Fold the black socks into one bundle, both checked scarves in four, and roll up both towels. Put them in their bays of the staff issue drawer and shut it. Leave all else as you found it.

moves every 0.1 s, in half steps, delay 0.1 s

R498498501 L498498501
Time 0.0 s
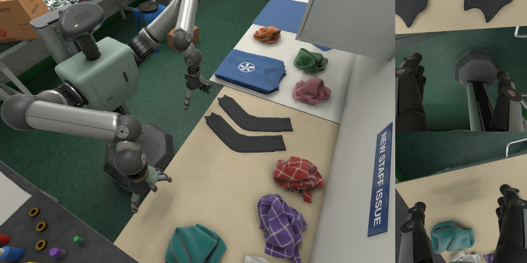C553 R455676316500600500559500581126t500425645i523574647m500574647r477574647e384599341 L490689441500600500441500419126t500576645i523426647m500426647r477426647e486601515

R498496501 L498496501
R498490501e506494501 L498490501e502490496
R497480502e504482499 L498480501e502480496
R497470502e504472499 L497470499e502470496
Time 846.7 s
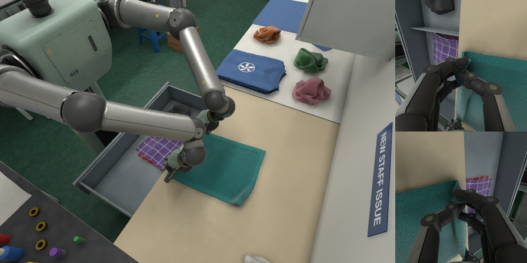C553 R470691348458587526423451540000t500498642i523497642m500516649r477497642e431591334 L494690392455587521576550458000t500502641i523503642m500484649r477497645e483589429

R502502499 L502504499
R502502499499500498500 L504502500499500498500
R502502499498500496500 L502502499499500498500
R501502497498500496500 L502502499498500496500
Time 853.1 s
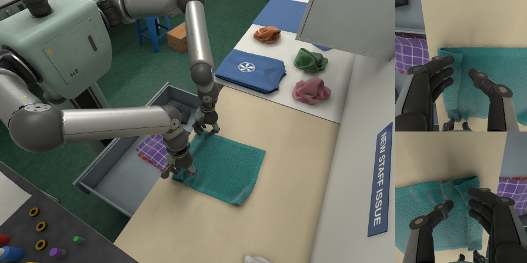C553 R480688343499600504412497547025t500478645i523520647m500521646r477520646e419581315 L503687387496600499588503453026t500522645i523480647m500479647r477479647e490580453

hold
hold
R488500507498500496500t500498499i500503500m500502500r500502500 L488500507498500496500t500502500i500498500m500499500r500498500
R479500511496500493500i500502500m500501500 L477500512496500493500t500501500i500499500r500499500
R475498513495500491500t500496500i500504500m500504500r500504500 L474500514495500491500t500503500i500497500m500498500r500497500
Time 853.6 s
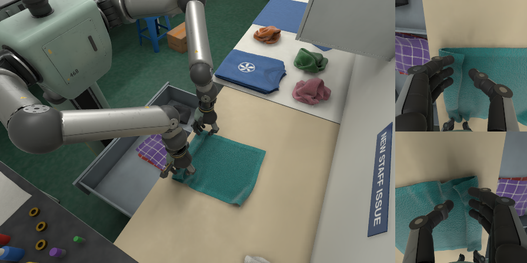C553 R479688343500600503412499547027t500477645i523521647m500521646r477521646e418581314 L502687388497600498588501453027t500523645i523479647m500479647r477478647e491580453

R475498513495500491500t500498500i500502500m500502500r500502500 L474498514496500493500t500501500i500499500m500500499r500500499
R475500513496500493500t500496500i500504500m500504500r500504500 L473500512496500493500t500503500i500497500m500497500r500497500
R477500512497500495500t500498500i500502500m500502500r500502500 L474500511496500493500t500500499i500499500m500499500r500499500
R477500512497500495500t500496500i500504500m500504500r500504500 L473500512497500495500t500503500i500497500m500496500r500496500
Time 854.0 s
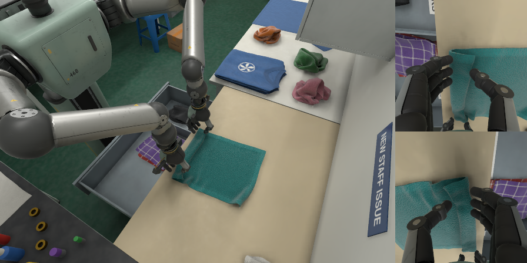C553 R474688346506600500412505547033t500474645i523525647m500525646r477525646e415580310 L496688390503600495588495453030t500525645i523477647m500477647r477477647e491579459

R477500512499500494500t500498500i500502500m500502500r500502500 L475500513497500495500t500501500i500499500m500499500r500499500
R482502512499500494500t500495500i500504500m500505500r500505500 L480502509496500493500t500504500i500496500m500496500r500497500
R488504511497500495500t500498500i500501500m500501500r500501500 L483502502496500493500t500501500i500499500m500499500r500499500
R491504509497500495500t500495500i500504500m500504500r500504500 L488504499496500493500t500504500i500496500m500496500r500496500
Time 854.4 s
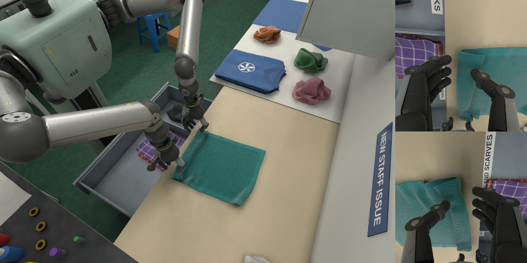C553 R470689349510599499412510547040t500470645i523528647m500529647r477529646e413580308 L491688392508599493588489453035t500527645i523474647m500474647r477474647e492579462

R493504508497500495500t500498500i500502500m500501500r500501500 L488506499496500493500t500501500i500499500m500499500r500499500
R493504508497500495500t500495500i500505500m500505500r500505500 L487506500497500495500t500504500i500496500m500496500r500496500
R492504511497500495500t500499500i500502500m500502500r500502500 L487504500497500495500t500501500i500499500m500499500r500499500
R491504509497500495500t500496500i500504500m500505500r500505500 L488504499496500493500t500504500i500497500m500497500r500496500
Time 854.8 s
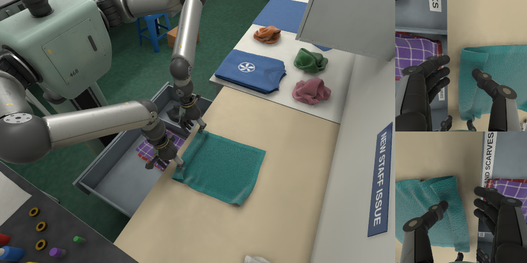C553 R469690350514599496413514547047t500467645i523532647m500531647r477531646e413581308 L489689392512599490587484454040t500529645i523471647m500471647r477471647e492580462

R491506509497500495500t500498500i500501500m500501500r500501500 L488506499496500493500t500501500i500500499m500499500r500499500
R493504508t500495500i500505500m500504500r500504500 L487506500497500495500t500504500i500496500m500496500r500496500
R492504511498500496500t500498500i500502500m500501500r500501500 L486504499497500495500t500501500i500499500m500499500r500499500
R492504511498500496500t500495500i500505500m500504500r500504500 L487504498497500495500t500504500i500496500m500496500r500497500
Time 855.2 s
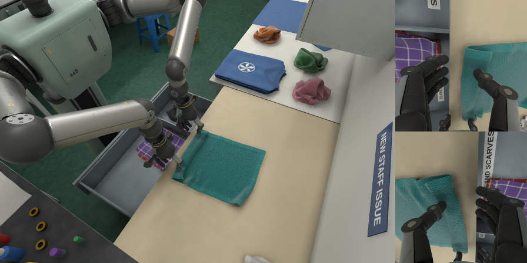C553 R468692352517598495413517547053t500464645i523535647m500534647r477534646e413582308 L487691392517598488586479454045t500532645i523469647m500469647r477469647e492581461

R493506508498500496500t500493500i500506500m500507500r500507500 L488504499497500495500t500504500r500497500
R494508506497500495500 L491506500497500495500
R496508505497500495500t500499500i500501500m500501500r500501500 L496510500497500495500t500501500i500499500m500499500r500499500
R496510502497500495500t500498500i500502500m500502500r500502500 L496512502497500495500t500501500i500499500m500499500r500499500
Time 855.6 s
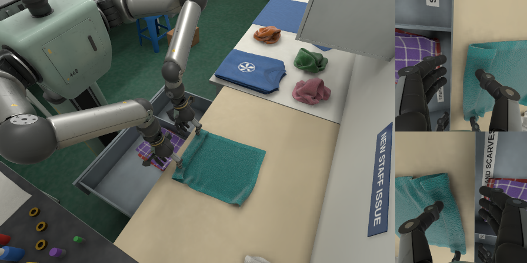C553 R466693354520598493414521547064t500458645i523540647m500540647r477540646e414583309 L485692391521597486586475455051t500535645i523466647m500466647r477466647e492582460

R498510501496500493500t500498500 L496510502497500495500t500501500
R496510502496500493500i500502500m500502500r500502500 L498510501497500495500
R496510502497500495500 L496510502497500495500t500502500i500499500m500499500r500499500
R496510500497500495500t500498500i500502500m500501500r500501500 L496510502497500495500t500501500
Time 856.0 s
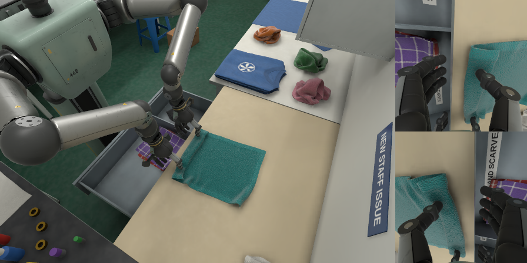C553 R466696354524596490415526546067t500457645i523541647m500541647r477541646e415584309 L485695391524596484585471455052t500536645i523466647m500466647r477466647e492584459

R496508502497500495500t500499500i500501500m500501500r500501500 L498510501497500495500
R498506501 L498508501
R500506500 L498506501
R498504501 L498504501501500502500
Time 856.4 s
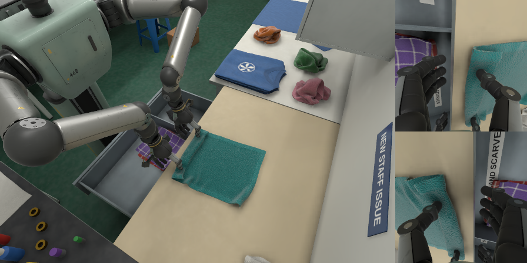C553 R466698354527596489416529546068t500456645i523542647m500542647r477542646e415586309 L485697392527595482584468456053t500536645i523465647m500465647r477465647e493586459

R498504501501500502500 L498504501
R497504499 L498504501501500502500
R497504499501500502500
L498502501
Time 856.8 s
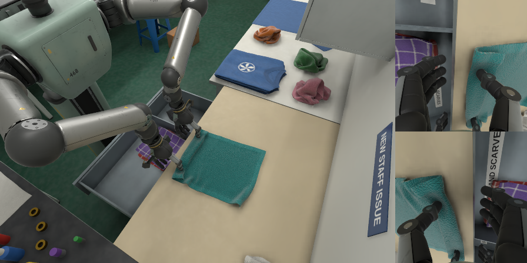C553 R466699354526596490416528546068t500456645i523542647m500542647r477542646e415587309 L485698392526595483584469456054t500537645i523465647m500465647r477465647e493587459

hold
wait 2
R496500502t500501500m500499500r500499500 L498500501t500498500i500501500m500501500r500501500
R495500503499500498500t500505500i500498500m500498500r500498500 L496500502499500498500t500495500i500502500m500502500r500502500
R493500504498500496500t500502500i500499500 L495500503t500497500i500503500m500503500r500503500
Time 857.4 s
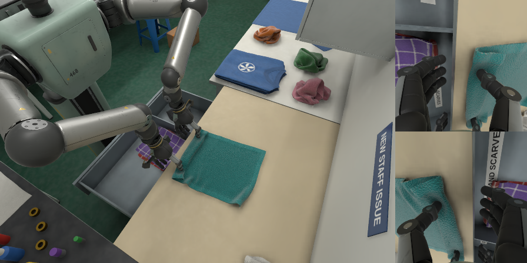C553 R466699354526596490416528546069t500456645i523542647m500542647r477542646e415587309 L485699392526595483584469456054t500537645i523465647m500465647r477465647e493587459

R493500504498500496500t500505500i500495500m500496500r500496500 L493500504498500496500i500501500m500502500r500502500e499498494
R493500504498502496500t500505500i500495500m500495500r500495500 L493500504t500495499i500502500m500503500r500503500
R493500504498502496500t500505500i500495500m500495500r500495500 L493500504500500496500t500496500i500503500m500503500r500503500
R493500504498500496500t500505500i500495500m500495500r500495500 L493500504498498496500t500495500i500504500m500504500r500504500
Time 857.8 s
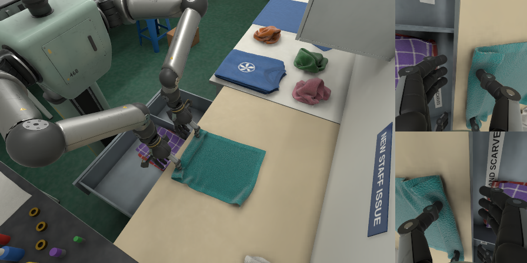C553 R465699354528595488417531546063t500458645i523539647m500539647r477539646e415587309 L484699392528594482583466456050t500536645i523467647m500468647r477468647e492586458

R493498504497500495500t500505500i500495500m500495500r500495500 L493500504498500496500t500495500i500505500m500505500r500505500
R494498506497500495500t500505500i500495500m500495500r500495500 L493500504497500495500t500495500
R492500506497500495500t500505500i500495500m500495500r500495500 L493500504497500495500t500494500i500504500m500504500r500504500
R491500505497500495500t500505500i500495500m500495500r500495500 L495500503497500495500t500494500i500503500
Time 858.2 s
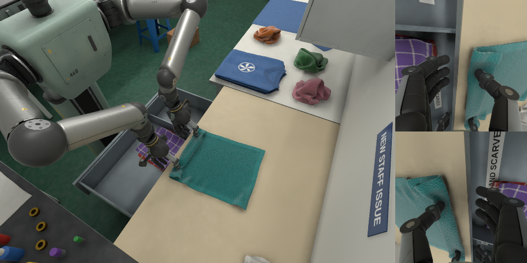C553 R464699355532594486418534545053t500462645i523533647m500533647r477533647e416588310 L483699393532593480582463457043t500533645i523472647m500473647r477473647e492587458

R493498504497500495500t500505500i500495500m500495500r500495500 L495500503497500495500t500494500i500504500m500503500r500503500
R493498504496500493500t500505500i500496500m500496500r500496500 L493500504497500495500t500494499
R493500504496500493500t500505500i500497500 L493500504497500495500m500503500r500502500
Rt500505500 Lt500497499m500501500
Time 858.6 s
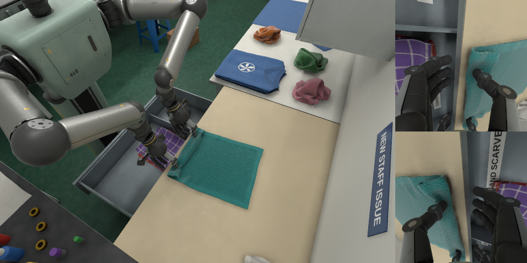C553 R463700356536592484420539545043t500466645i523528647m500527647r477527647e416588311 L482699393536591478581458458036t500530646i523476647m500476647r477476647e492587457

Rt500502500i500498500m500499500r500499500 Lm500501500
R498498501t500505499i500497500m500497500r500497500 Lt500494498i500502499m500502499r500502499
Rt500503500i500500499m500499500r500499500 Lt500496500i500499500m500499500r500500499
Rt500504499i500498500m500499500r500499500 Lt500497500i500501500m500502500r500502500
Rt500502500i500501500m500501500r500501500 Lt500496499i500502500m500502500
R498500501t500502500 Lr500502500
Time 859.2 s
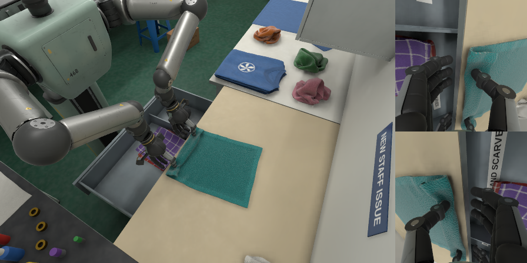C553 R462700356537591483420541544036t500471645i523525647m500525647r477525646e417589311 L482699393537590477580457458031t500527645i523478646m500478647r477478646e492588457

R500502500 Lt500497500i500499500m500498500r500499500
Rt500502500i500501500m500501500r500501500 Lr500498500
Rt500502500 Lm500498500
Lt500497500
Rt500502500
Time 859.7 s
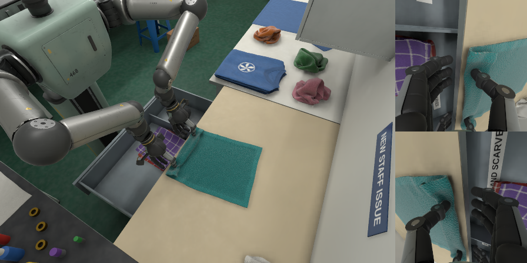C553 R462700356538591483420541544037t500472645i523526647m500526647r477526646e417589311 L482699393537590477580457458032t500526645i523477646m500477647r477477646e492588457

R498498501498500496500t500500499i500502500m500502500r500502500 L497500499498500496500t500498499i500498500m500498500r500498500
R496496502494500489500 L497498499494500489500
R496496502492500484500t500498500i500503500m500503500r500503500 L496496502492500484500t500500499i500497500m500497500r500497500
R497494504491500482500t500497500i500503500 L496496502492498484500t500501500i500498500r500498500
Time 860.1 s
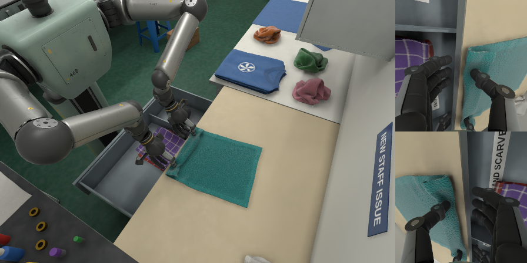C553 R462700356542589481423546543038t500472644i523527647m500528647r477528647e417589312 L482699393542587475578451460032t500525645i523475646m500476647r477476646e492588456

Rt500496500i500503500m500503500r500503500 L498496501494498489500t500503500i500498500m500498500r500498500
R500496500500500500500t500496500i500503500m500503500r500503500 L499496498498500496500
R503496496504500507500 L501496497502500504500t500503500i500498500m500498500r500498500
R505496497505500509500t500496500i500504500m500504500r500504500 L502496499503500505500
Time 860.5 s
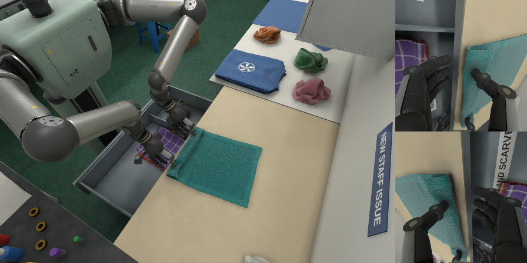C553 R463699356546586478425551542045t500468645i523531647m500531647r477531647e419590313 L482698393546584472575446462036t500528645i523473646m500473647r477473647e492590453

R504498498505500509500t500498500i500502500m500502500r500502500 L502498499506500506500t500501500i500500501m500499500r500499500
R502500499506500511500 L502500499506500511500i500501500m500501500r500501500
R499502498507500512500i500499500m500499500r500499500e494492494 L500502500508500514500t500499500i500501500m500501500r500501500
R500504500507500512500 L500502500508500516500t500496499i500502499m500503499r500502499
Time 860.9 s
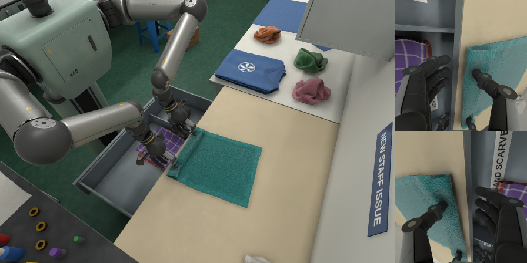C553 R463699355539590482421543544049t500466645i523533647m500533647r477533647e417589311 L483698393541588476579453460038t500529645i523473647m500473647r477473647e492588455

R498502501505500509500i500499500r500499500 L498502501506502511500t500498500i500502500m500502500r500503500e501494506
R494500501501500502500t500503500i500498500m500498500r500498500 L496500502t500498500i500502500r500501500
R493500504498500496500t500501500r500499500 L495500503498500496500t500499500i500501500
R493500504497500495500t500504500i500496500m500496500r500496500 L493500504497500495500t500499500
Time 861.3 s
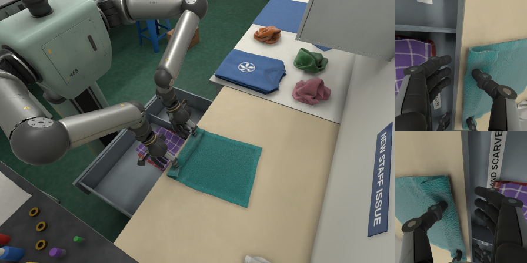C553 R463699355535592484419539545047t500466645i523531647m500531647r477532647e417588311 L483699393535591478581459458036t500528645i523475647m500475646r477475646e492587457

R493500504496500493500t500505500i500495500m500495500r500495500 L493500504496500493500t500496499i500502500m500502500r500502500
R493500504496500493500r500495500 L494500501496500493500t500499500i500501500m500501500r500501500
R491500505496500493500t500504500i500495500m500495500r500495500 L494500501496500493500t500496500i500504500m500504500r500504500
R492498506495500491500t500504500 L495500503496500493500t500496500m500504500r500504500
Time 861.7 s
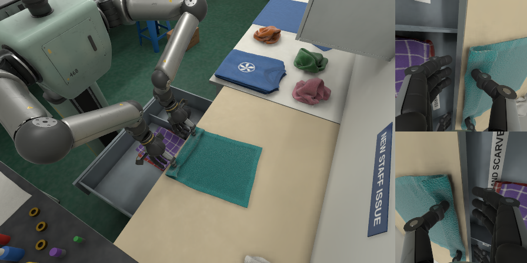C553 R462700356540590482421544544039t500470645i523527647m500527647r477527647e417589312 L482699393540588476579453459034t500527645i523476646m500476647r477476646e492588455

R494498506495500491500t500504500i500496500m500496500r500496500 L495500503495500491500t500495500i500504500m500505500r500504500
R493498504495500491500t500504500 L495500503495498491500t500495500m500503500r500503500e500516491
R493500504494500489500t500504500i500496500m500496500r500496500 L493500504495498491500t500495500i500503500m500503500r500503500
R493500504493500488500t500504500 L493500504494500489500t500499500i500501500m500501500r500501500
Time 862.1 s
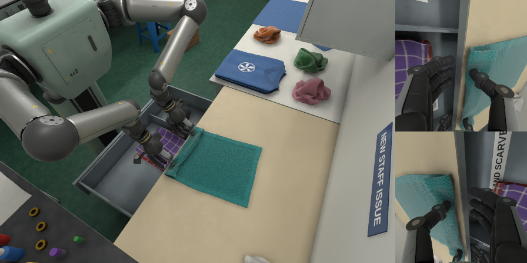C553 R461700357546586479425550542031t500474645i523523647m500523647r477523647e419590314 L481699394545585473576447462025t500523645i523480646m500481647r477480646e492590453

R491500505493500488500t500504500i500496500m500496500r500496500 L495500503494500489500t500496499i500502500m500503500r500502500
R491500505493502488500t500504500 L495500503494500489500t500497500i500502500m500502500r500502500
R492500506492502484500t500504500i500496500m500496500r500496500 L495498503493500488500t500499500i500501500m500501500r500499500
R492500506491500482500t500504500 L493498504494500485500t500497499i500502499m500501499r500501499
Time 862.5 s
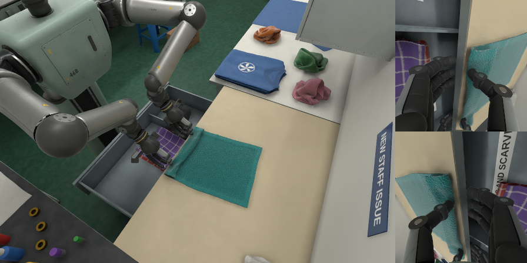C553 R460700357553580474430559540023t500478645i523519647m500519647r477519647e422593318 L480699394552580470571440464019t500520645i523482646m500483646r477482646e491593450

R490502507491500482500e531522554 L493500504494498485500t500499500i500501500m500501500r500501500
R490502507491500482500t500501500e539514577 L494500501492500486500t500496500i500503500m500502500r500504500
R492500506492500484500t500503500i500498500m500498500r500498500e535514574 L494500501493500488500r500503501
Rr500499500 Lt500499500i500501500m500501500r500499500
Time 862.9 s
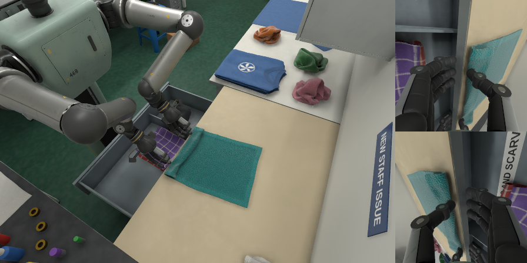C553 R458700358564571469439571535018t500481645i523516647m500516647r477516646e429597330 L480699395560573466565431467016t500518644i523484646m500484646r477484646e489598443

R498498501t500501500i500499500m500499500 L497498499499500498500t500497499i500502500m500502500r500501500
Rm500499500 Lt500501500i500499500m500499500r500501500
Rt500501500 L497498499t500497500i500501500m500501500r500502500
Rt500499500i500501500m500501500r500501500 L496496500t500497500r500502500
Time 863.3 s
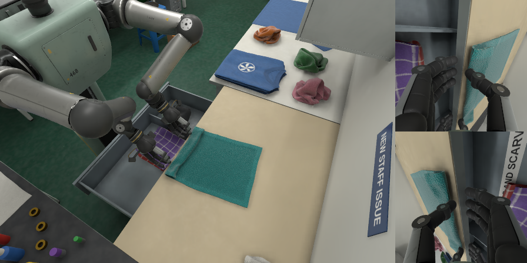C553 R458700358565569468440572534015t500482645i523515647m500515647r477515646e432598335 L480699395561571465564430468014t500516644i523485646m500485646r477485646e488600441

R496492502501500502500e501482497 L494492501501500502500t500498500r500501500
R496486502502500504500t500498500i500503500m500503500r500502500e497468499 L495486503t500503500i500498500m500498500r500498500
R497484504503500505500e499460498 L495484503502500504500t500505500i500497500m500497500r500497500
R496486502504500507500t500498500i500503500m500503500r500502500e495464487 L496486502503500505500
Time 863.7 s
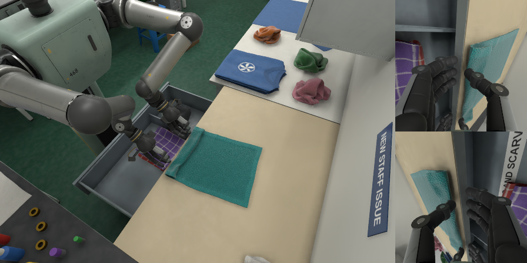C553 R458698358564570468439571535017t500481645i523517647m500516647r477517647e432595335 L479698395560572466565431467013t500515644i523485646m500485646r477485646e488598441

R499490498506500511500t500497500i500503500m500503500r500503500e485464467 L500492500504500507500t500504500i500497500m500497500r500497500
R504494495508500514500e474470446 L501496497506500511500i500497500m500497500r500497500
R506498494508500516500t500496500i500503500m500503500r500504500 L503498496507500512500t500504500i500497500m500497500r500496500
R504498495508500514500t500498500r500502500e468492444 L503496496506500511500i500497500m500497500
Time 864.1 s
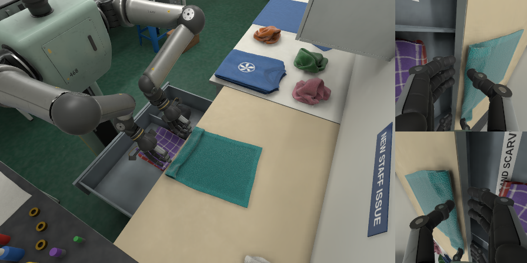C553 R459697358557577472433564538023t500479645i523520647m500519647r477519647e429588330 L480697395555577468569437465021t500520644i523481646m500481646r477481646e490595446

R504496495507500512500t500496500i500504500m500504500r500504500e466502445 L504496498506500511500t500504500i500497500m500497500r500497500
R504498495507500512500t500498500i500502500m500502500r500502500 L504498498506500511500i500497500m500497500
R504498495506500511500t500495500i500505500m500505500r500505500 L503498496505500509500t500504500i500497500m500497500r500497500
R505498497505498509500t500498500i500502500m500502500r500502500 L504498498504500507500i500497500m500497500r500497500
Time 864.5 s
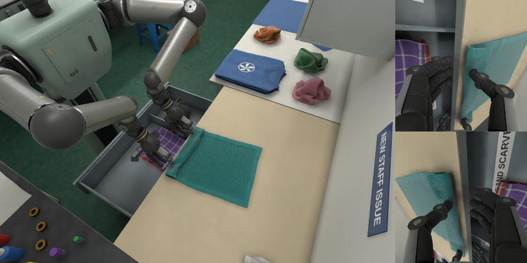C553 R460697357549584476427555541029t500476645i523523647m500523647r477523647e423586319 L481696394549583472574444463028t500524644i523478646m500478646r477478646e492591452

R505498497505498509500t500495500i500505500m500505500r500505500 L504498498504500507500t500503500i500497500m500497500r500496500
R504498495505500509500t500498500i500502500m500502500r500502500 L502498499502500508500t500503500i500497500m500497500
R504498495505500509500t500495500i500504500m500505500r500505500 L502498499504500507500t500504500i500496500m500496500r500497500
R505498497504500507500t500498500i500501500m500502500r500501500 L504498498503500505500
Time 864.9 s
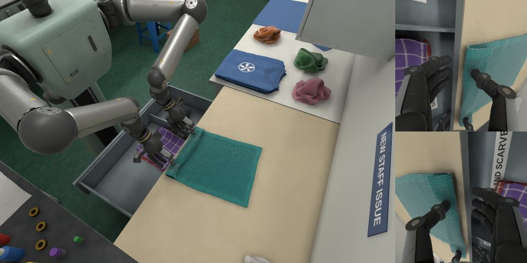C553 R461697356544588479423548542037t500472645i523527647m500527647r477527647e420585316 L482696394544586474577449461035t500527644i523475646m500475646r477474646e492590455

R505498497503500505500t500495500i500504500m500504500r500504500 L503498496503502505500t500504500i500496500m500496500r500496500
R504498498503500505500t500498500i500502500m500501500r500501500 L504500498503502505500t500502500i500498500m500498500r500498500
R502502499504500507500t500496500i500504500m500503500r500504500 L502502499504500507500
R502504499504500507500t500498500i500502500r500502500 L500504500504500507500
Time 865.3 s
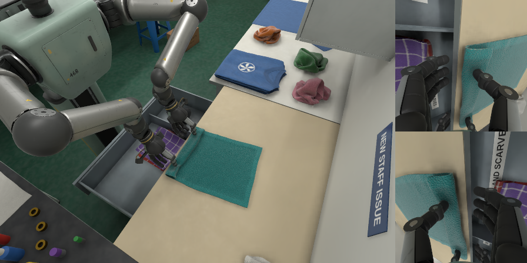C553 R463697356539590482421543543044t500468645i523530647m500530647r477530647e419584314 L483697393540588476578453459042t500530644i523471646m500471646r477471647e493589457

R499504498504500507500 L500504500504500507500t500496500i500502500m500502500r500502500
R499504498504500507500t500501500i500499500m500500499r500499500 L500504500504500507500t500499500r500501500
R499504498504500507500t500501500m500499500 L500504500504500507500t500498500i500501500m500501500r500501500
R500504500504500507500 L500504500504500507500t500501500
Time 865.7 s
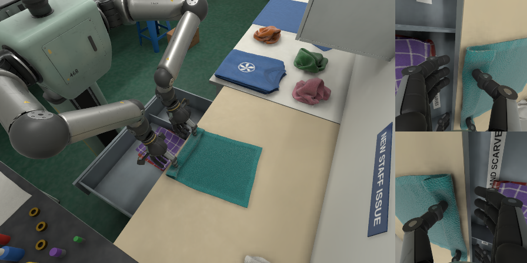C553 R463699355534593484419537545046t500467645i523531647m500531646r477531647e418584313 L483698393535591478581459458039t500529644i523472646m500472646r477472646e493590459

R500504500504500507500 L500504500505500509500t500499500
R500504500503500505500 L500504500504500507500t500496500i500502500m500502500r500502500
R500504500 L500504500
R500502500501500502500 L500504500501500502500
